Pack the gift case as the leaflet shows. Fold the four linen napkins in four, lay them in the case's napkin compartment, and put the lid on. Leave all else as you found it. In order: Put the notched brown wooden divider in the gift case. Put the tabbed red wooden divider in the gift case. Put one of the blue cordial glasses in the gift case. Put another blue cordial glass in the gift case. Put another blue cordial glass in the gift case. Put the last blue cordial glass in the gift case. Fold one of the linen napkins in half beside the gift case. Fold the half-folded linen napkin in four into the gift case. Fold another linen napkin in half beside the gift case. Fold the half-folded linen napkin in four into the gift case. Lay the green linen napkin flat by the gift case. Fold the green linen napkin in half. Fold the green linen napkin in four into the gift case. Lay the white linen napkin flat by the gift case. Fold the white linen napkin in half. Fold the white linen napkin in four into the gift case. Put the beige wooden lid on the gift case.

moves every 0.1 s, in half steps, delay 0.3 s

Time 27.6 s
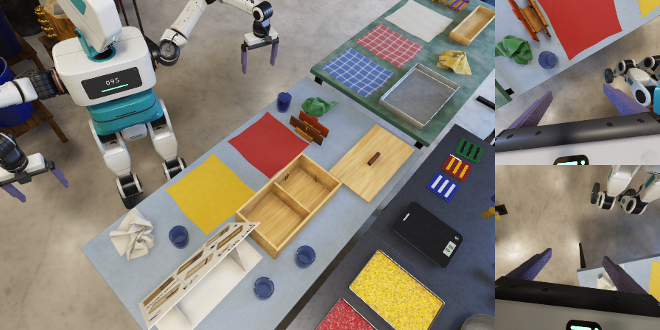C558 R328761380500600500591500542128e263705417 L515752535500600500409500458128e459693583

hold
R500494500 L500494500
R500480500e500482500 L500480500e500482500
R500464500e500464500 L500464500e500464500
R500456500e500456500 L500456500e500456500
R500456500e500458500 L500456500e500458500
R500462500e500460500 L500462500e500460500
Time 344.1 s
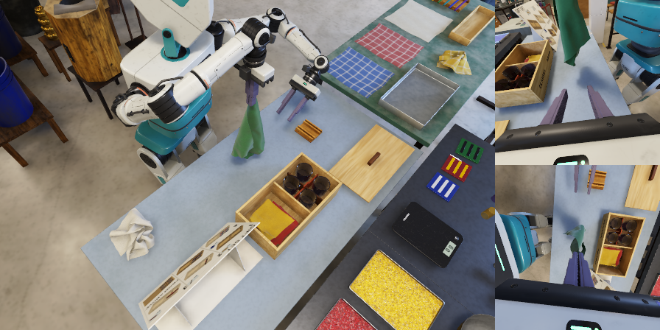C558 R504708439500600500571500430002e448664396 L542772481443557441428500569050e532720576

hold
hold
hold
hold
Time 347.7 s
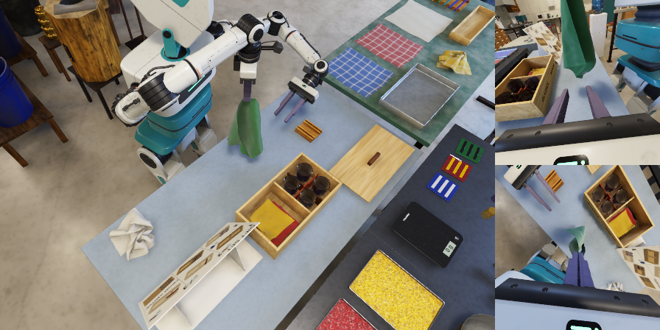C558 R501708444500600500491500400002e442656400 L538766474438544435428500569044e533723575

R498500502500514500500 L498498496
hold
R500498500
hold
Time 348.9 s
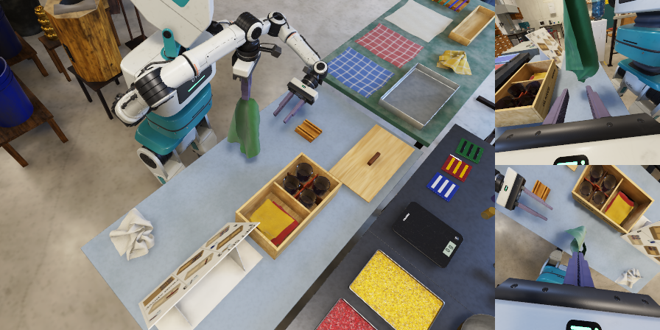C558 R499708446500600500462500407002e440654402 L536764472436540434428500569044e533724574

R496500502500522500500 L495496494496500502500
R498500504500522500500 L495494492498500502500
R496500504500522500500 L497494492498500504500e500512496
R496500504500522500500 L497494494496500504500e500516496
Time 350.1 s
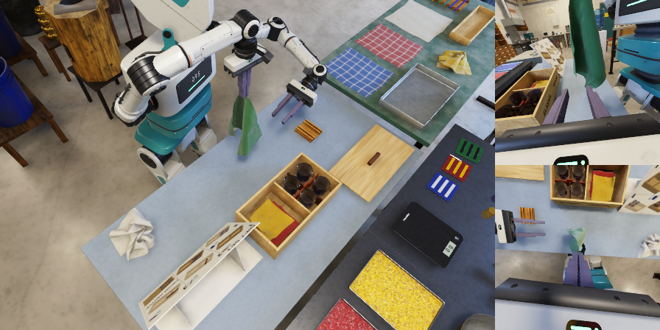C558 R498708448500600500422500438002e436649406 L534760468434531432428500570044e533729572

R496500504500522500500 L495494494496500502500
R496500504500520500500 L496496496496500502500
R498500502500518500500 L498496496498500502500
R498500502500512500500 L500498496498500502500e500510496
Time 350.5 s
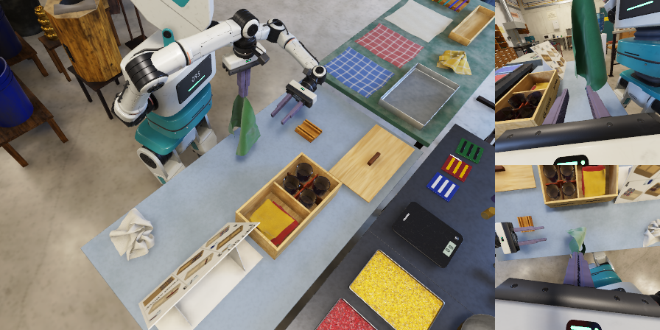C558 R497708449500600500412500452002e435648408 L533759467433528431428500570044e532731572

R498500502500508500500 L500498496
hold
hold
hold
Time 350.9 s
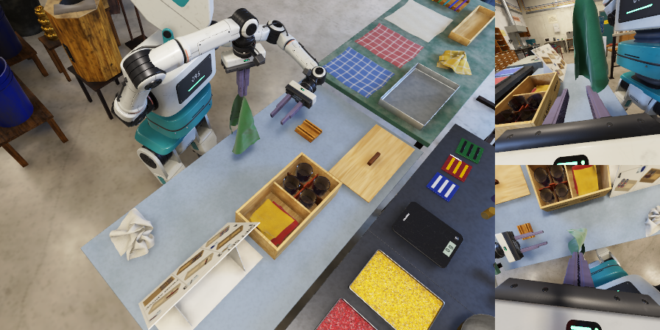C558 R497708450500600500407500463002e434647409 L533759466433526431428500570044e532733571

hold
hold
hold
hold
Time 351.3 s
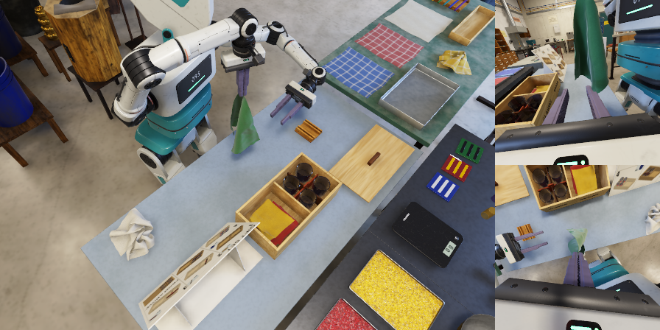C558 R497708450500600500407500464002e434647409 L533759466433526431428500570044e532733571

hold
hold
hold
hold
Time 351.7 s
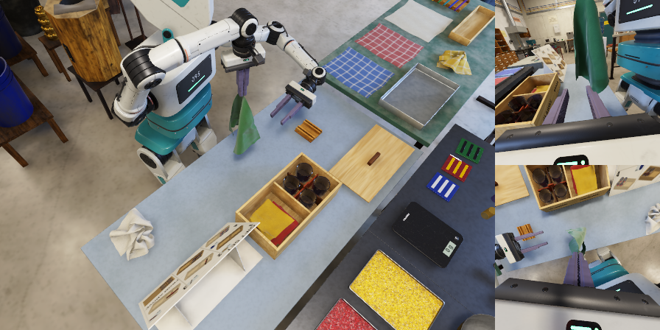C558 R497708450500600500407500464002e434647409 L533759466433526431428500570044e532733571

hold
hold
hold
hold
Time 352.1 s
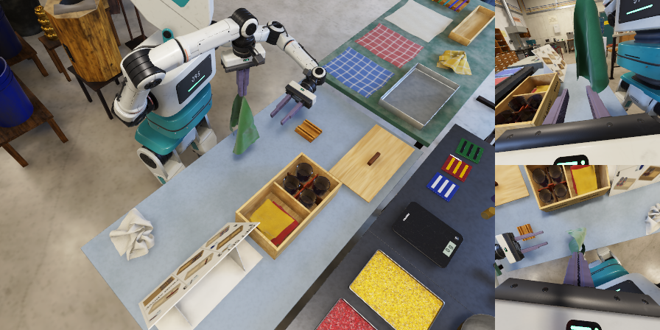C558 R497708450500600500407500464002e434647409 L533759466433526431428500570044e532733572

hold
hold
hold
L495502494500502502500
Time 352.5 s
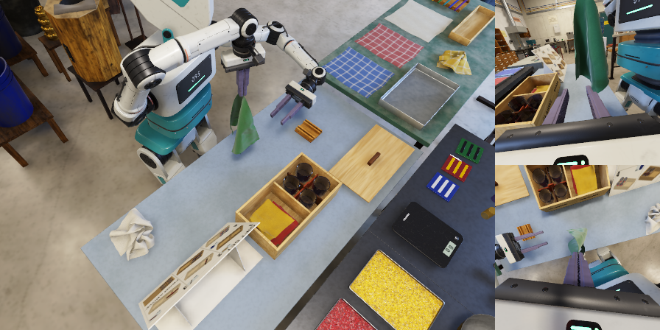C558 R497708450500600500407500464002e434647409 L533759466433526431428500570044e532733572

L491504487498504502500
L486506481498506502500
L484506478496506502500e503526476
L479508472496508502500e503530470
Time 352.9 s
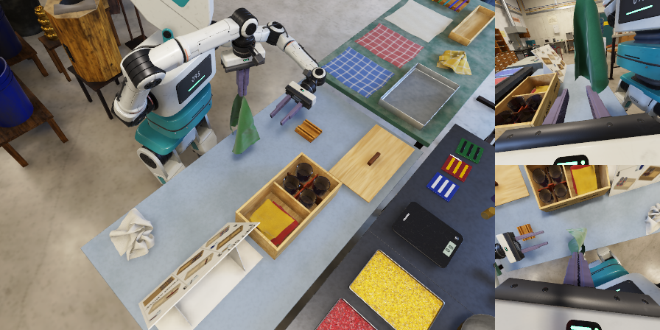C558 R497708450500600500407500464002e434647409 L532759464431525432429499571044e533734570

L477510470496508504500
L479508470496508504500
L479510470496508504500e502530462
L477510468496510502500e500530462
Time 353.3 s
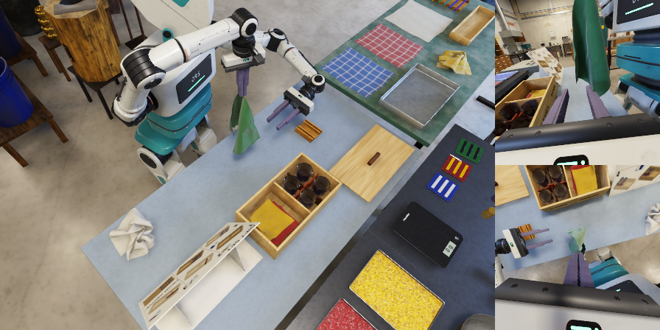C558 R497708450500600500407500464002e434647409 L527761459427522435434500575044e534739564

L475508470498508502500
L477506472498506502500
L475506472
L469506475
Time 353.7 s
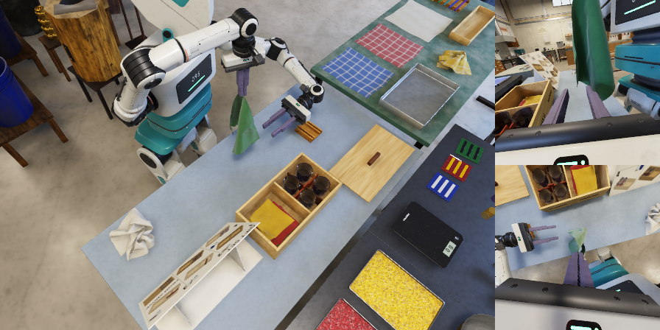C558 R497708450500600500407500464002e434647409 L522763452422518440439500579044e534744556

L467504477
L472502479
L476502480
L482502486
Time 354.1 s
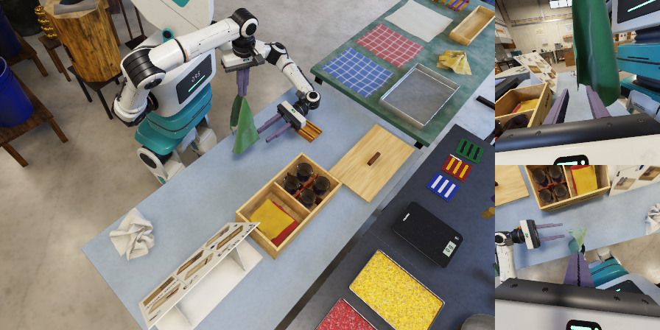C558 R497708450500600500407500464002e434647409 L516764446421517441440500580044e534747553

L489502491
L494500497
L498500498
hold
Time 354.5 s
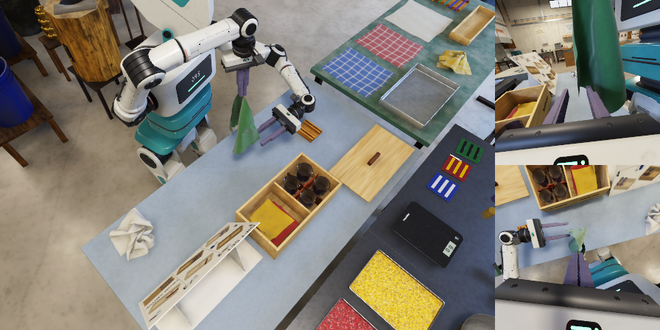C558 R497708450500600500407500464002e434647409 L512764443421517441440500580044e534748551

hold
hold
hold
hold
hold
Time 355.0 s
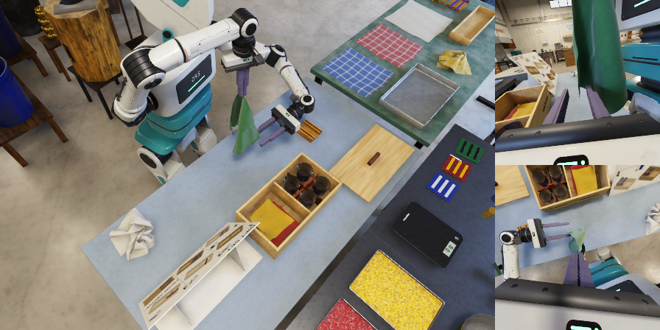C558 R497708450500600500407500464002e434647409 L512764443421517441440500580044e534748551

hold
L500500500500500500491
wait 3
L500500500500500500491
hold
